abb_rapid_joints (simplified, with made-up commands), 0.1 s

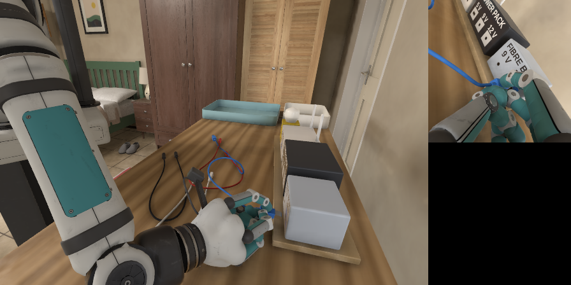R joints -14 60 84 97 75 -44, 639 392 886, 0 99 -14, 99 -3 -17, 21, tips 0 32 90, 12 -2 144, -2 -9 125, 8 -13 108, -12 -1 145. Torso joints 620. Base. Camera 833 140 1162, -75 52 -40, 57 82 1
MoveAbsJ [-13.8,60.1,84.2,96.7,75.4,-44.5], v10, fine, tool0;
g_MoveTo 21.1;
Set_thumb [0.0,31.7,90.2];
Set_index [12.0,-2.5,144.2];
Set_middle [-1.7,-8.9,124.6];
Set_ring [7.8,-12.8,107.9];
Set_little [-11.5,-1.2,144.5];
Set_torso [620.3];
Set_base [0.0,0.0,0.0];

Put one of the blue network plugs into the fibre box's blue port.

MoveAbsJ [-14.2,60.8,82.9,96.9,75.0,-43.9], v60, fine, tool0;
g_MoveTo 29.4;
Set_thumb [0.0,28.1,99.7];
Set_index [-4.9,-0.5,133.1];
Set_middle [-11.2,-15.3,109.8];
Set_ring [12.6,-17.0,92.8];
Set_little [6.1,-1.0,133.7];
Set_base [0.1,0.2,0.0];
